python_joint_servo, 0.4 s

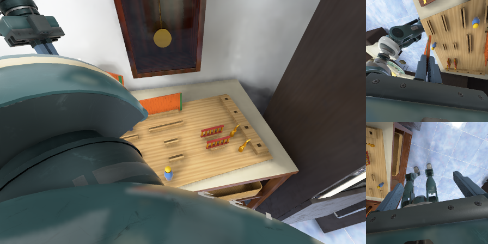R joints 126 44 -98 109 -60 97 -114, 382 -166 454, 0 0 -100, 0 -100 0, 110. L joints 68 130 -74 89 -49 110 86, 102 568 381, 0 -55 -83, 87 42 -27, 5. Torso joints 462. Base. Head 49 49. Camera 81 59 628, 44 50 -75, 75 -66 0
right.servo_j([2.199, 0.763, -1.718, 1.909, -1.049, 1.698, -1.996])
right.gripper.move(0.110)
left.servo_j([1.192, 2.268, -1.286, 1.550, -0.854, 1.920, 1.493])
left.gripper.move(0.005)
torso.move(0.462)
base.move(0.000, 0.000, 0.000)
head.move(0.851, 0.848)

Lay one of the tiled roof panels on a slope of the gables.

right.servo_j([2.199, 0.762, -1.717, 1.906, -1.048, 1.699, -1.997])
left.servo_j([0.817, 2.295, -1.292, 1.316, -0.858, 2.012, 0.944])
left.gripper.move(0.000)
